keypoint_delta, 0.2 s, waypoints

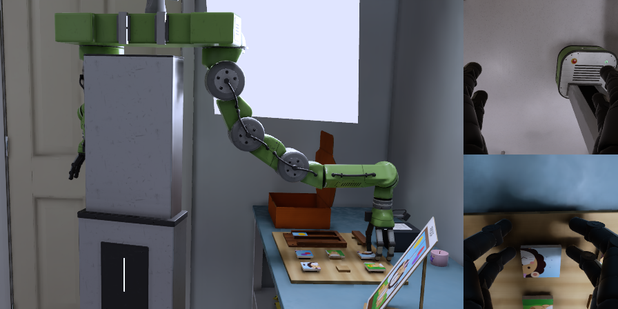R 490 527 1525, 0 100 0, 4 0 -100, 63, tips 18 -39 147, 18 39 147, -18 39 147, -18 -39 147. L -534 372 1864, 0 100 0, 97 0 -23, 126, tips 18 74 147, 18 -74 147, -18 -74 147, -18 74 147. Base. Camera 560, 0 14 99, 100 -3 0

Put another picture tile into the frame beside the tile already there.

R499502500502501496501501505t500500500i500500500m500500500r500500500 L500500500499500500499500500 B500500500
